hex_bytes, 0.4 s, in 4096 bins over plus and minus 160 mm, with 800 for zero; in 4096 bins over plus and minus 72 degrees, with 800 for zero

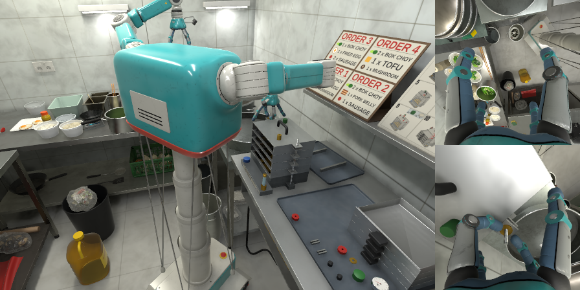R 245 517 1113, 1 100 0, -26 0 97, 22, tips 0 -19 112, 82 0 119, 0 16 111, -83 0 119. L -207 210 1403, 0 100 0, 76 0 -65, 126, tips 0 73 123, 73 0 123, 0 -73 123, -73 0 123. Base. Camera 746, -1 52 86, 100 2 0

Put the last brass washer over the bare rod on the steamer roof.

800800800800800800BFF80080080087F80079F80080E8037C58007CF800800800800800800000800800800800800800800800800800800800800800800
